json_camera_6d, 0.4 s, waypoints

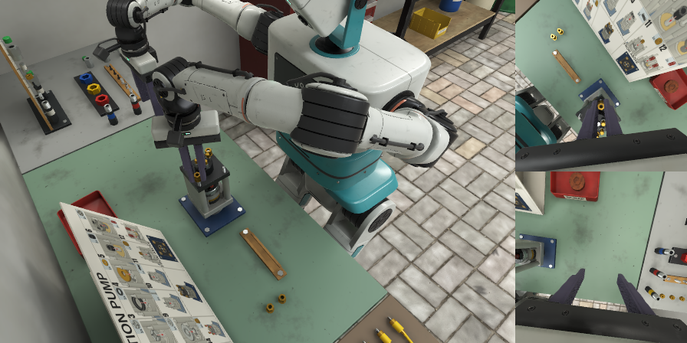R -298 -190 986, 1 65 76, -60 -60 52, 77. L -139 8 804, 2 65 76, -99 12 -8, 14. Base. Camera 815, -1 -65 -76
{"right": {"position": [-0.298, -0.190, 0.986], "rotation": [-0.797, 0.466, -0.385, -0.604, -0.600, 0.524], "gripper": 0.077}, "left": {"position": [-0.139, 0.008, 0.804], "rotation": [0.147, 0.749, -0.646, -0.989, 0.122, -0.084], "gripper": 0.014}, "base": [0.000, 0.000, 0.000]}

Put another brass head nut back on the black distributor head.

{"right": {"position": [-0.298, -0.190, 0.986], "rotation": [-0.797, 0.467, -0.384, -0.604, -0.600, 0.524], "gripper": 0.077}, "left": {"position": [-0.138, 0.013, 0.807], "rotation": [0.147, 0.749, -0.646, -0.989, 0.122, -0.083], "gripper": 0.000}, "base": [0.000, 0.000, 0.000]}
